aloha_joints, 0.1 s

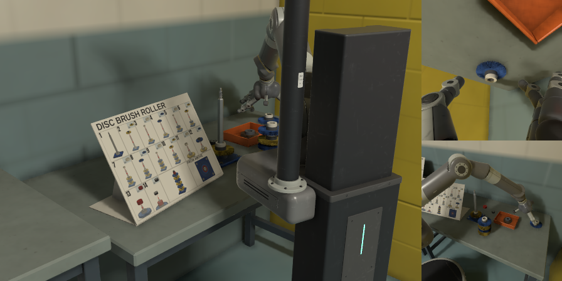R joints 24 51 0 72 -27 29 -66, 793 -381 79, 42 -36 -83, 65 76 0, 118, tips 0 -72 176, 30 122 159, 0 69 178, -30 117 164. Torso joints 637. Base. Camera -873 792 651, 83 -44 -34, -47 -88 0
[0.424, 0.898, -0.008, 1.257, -0.475, 0.508, -1.152, 0.77, 0.000, -0.072, 0.176, 0.030, 0.122, 0.159, 0.000, 0.069, 0.178, -0.030, 0.117, 0.164, 0.637, 0.000, 0.000, 0.000]

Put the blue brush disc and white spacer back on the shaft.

[0.414, 0.949, -0.027, 1.233, -0.472, 0.470, -1.116, 0.78, 0.000, -0.073, 0.176, 0.030, 0.125, 0.156, 0.000, 0.070, 0.178, -0.030, 0.122, 0.159, 0.637, 0.000, 0.000, 0.000]
